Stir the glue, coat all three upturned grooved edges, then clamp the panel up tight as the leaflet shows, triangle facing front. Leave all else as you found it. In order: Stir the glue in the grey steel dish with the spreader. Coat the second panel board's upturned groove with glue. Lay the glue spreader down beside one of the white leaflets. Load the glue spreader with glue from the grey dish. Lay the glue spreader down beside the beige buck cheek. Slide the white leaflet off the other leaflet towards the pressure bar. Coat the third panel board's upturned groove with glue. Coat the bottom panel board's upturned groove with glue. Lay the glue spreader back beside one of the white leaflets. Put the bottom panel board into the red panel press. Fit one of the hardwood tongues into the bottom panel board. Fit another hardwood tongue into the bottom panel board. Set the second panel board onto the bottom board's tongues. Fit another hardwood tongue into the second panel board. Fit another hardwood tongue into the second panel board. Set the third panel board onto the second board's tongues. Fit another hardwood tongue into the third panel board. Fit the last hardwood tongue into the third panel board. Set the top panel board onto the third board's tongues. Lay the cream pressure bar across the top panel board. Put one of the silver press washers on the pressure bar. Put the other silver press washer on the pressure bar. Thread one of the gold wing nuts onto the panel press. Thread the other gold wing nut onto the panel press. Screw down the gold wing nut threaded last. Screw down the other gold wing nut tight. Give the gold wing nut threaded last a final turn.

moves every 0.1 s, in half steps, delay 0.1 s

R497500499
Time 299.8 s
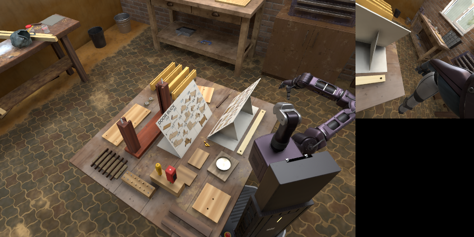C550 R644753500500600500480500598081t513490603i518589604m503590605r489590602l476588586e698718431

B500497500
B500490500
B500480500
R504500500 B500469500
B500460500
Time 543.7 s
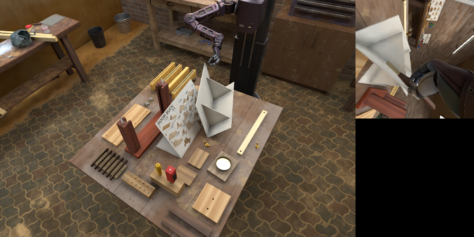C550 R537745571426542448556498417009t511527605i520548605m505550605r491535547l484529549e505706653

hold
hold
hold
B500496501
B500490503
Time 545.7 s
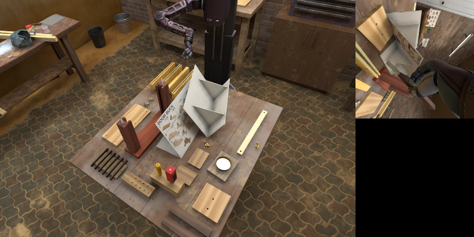C550 R486744597434542438568498426009t511527605i520548605m505550605r491535547l484529549e441706673

B498442516
B499445515
B499448515
B499453514
B499459511
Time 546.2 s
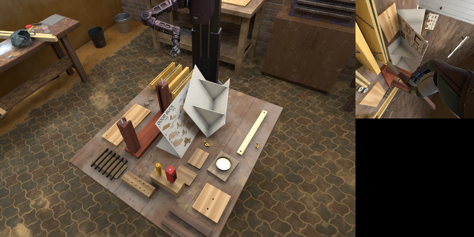C550 R467744604437542434571498430009t511527605i520548605m505550605r491535547l484529549e421706677

B499465509
B499471508
B499478506
B499485504
B500492502
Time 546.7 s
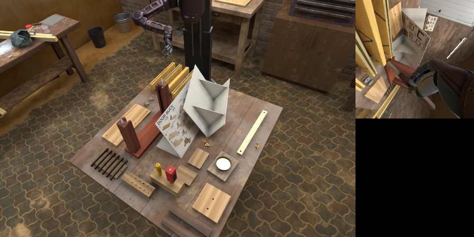C550 R454744608439542432574498433009t511527605i520548605m505550605r491535547l484529549e406707680

hold
hold
hold
hold
hold
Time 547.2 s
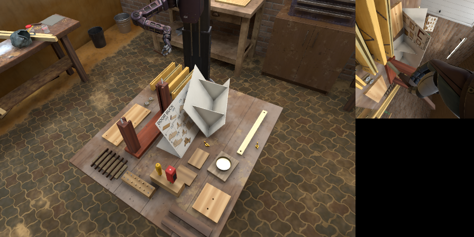C550 R453744609440542432574498433009t511527605i520548605m505550605r491535547l484529549e404706680

R508532525500494496500
R515566548501490491500
R519584563501490491500
R523580568500492494500e500554537
R530572574500494496500e504552531
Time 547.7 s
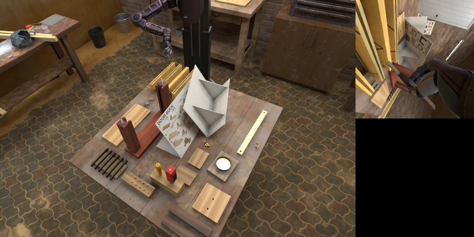C550 R456757618446545429577494437009t511527605i520548605m505550605r491535547l484529549e403716687

R532562575500496496500e508556536
R523552553501498497500e508550536
R512544525e507536523
R504528505
R502512499
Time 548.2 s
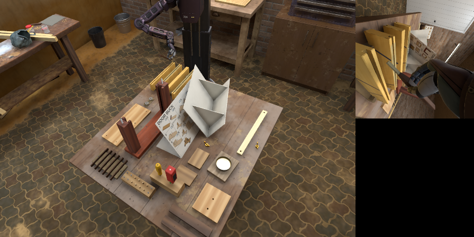C550 R461770630449546428579492439009t511527605i520548605m505549605r491535547l484529549e404726693

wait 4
R502500499
hold
R502500499
R502500499
hold
hold
R502508499502500499500
R503518501506498498500
